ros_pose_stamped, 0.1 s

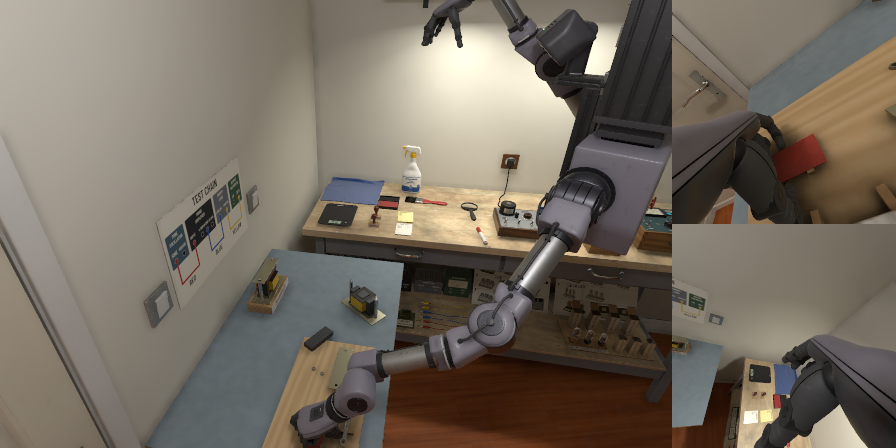R 555 -37 1726, 0 0 -100, 100 0 0, 96, tips 15 -12 123, 26 105 124, 5 106 125, -16 106 122, -40 102 103. L 347 787 909, 0 0 -100, -79 -61 0, 30, tips 15 -15 109, 24 -77 109, 5 -44 75, -11 -40 66, -27 -38 60. Base. Camera -95 1183 1857, 58 -64 -50, -75 -67 -2
right_pose: {position: {x: 0.5548, y: -0.0369, z: 1.7265}, orientation: {x: 0.707, y: 0.707, z: 0.000, w: 0.000}}
right_gripper: {position: 0.0960}
right_thumb: {thumb_x: 0.0150, thumb_y: -0.0120, thumb_z: 0.1231}
right_index: {index_x: 0.0259, index_y: 0.1054, index_z: 0.1244}
right_middle: {middle_x: 0.0050, middle_y: 0.1063, middle_z: 0.1253}
right_ring: {ring_x: -0.0161, ring_y: 0.1062, ring_z: 0.1217}
right_little: {little_x: -0.0397, little_y: 0.1020, little_z: 0.1032}
left_pose: {position: {x: 0.3474, y: 0.7873, z: 0.9089}, orientation: {x: -0.897, y: 0.443, z: 0.000, w: 0.001}}
left_gripper: {position: 0.0303}
left_thumb: {thumb_x: 0.0152, thumb_y: -0.0151, thumb_z: 0.1087}
left_index: {index_x: 0.0237, index_y: -0.0771, index_z: 0.1094}
left_middle: {middle_x: 0.0050, middle_y: -0.0436, middle_z: 0.0747}
left_ring: {ring_x: -0.0113, ring_y: -0.0400, ring_z: 0.0657}
left_little: {little_x: -0.0270, little_y: -0.0375, little_z: 0.0600}
base: {forward: 0.0000, left: 0.0000, turn_left: 0.000}

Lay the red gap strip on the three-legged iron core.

left_pose: {position: {x: 0.3474, y: 0.7873, z: 0.9069}, orientation: {x: -0.897, y: 0.443, z: 0.000, w: 0.001}}
left_thumb: {thumb_x: 0.0152, thumb_y: -0.0145, thumb_z: 0.1087}
left_index: {index_x: 0.0237, index_y: -0.0773, index_z: 0.1092}
left_middle: {middle_x: 0.0050, middle_y: -0.0437, middle_z: 0.0747}
left_ring: {ring_x: -0.0115, ring_y: -0.0402, ring_z: 0.0654}
left_little: {little_x: -0.0271, little_y: -0.0377, little_z: 0.0603}
base: {forward: 0.0001, left: 0.0003, turn_left: 0.000}
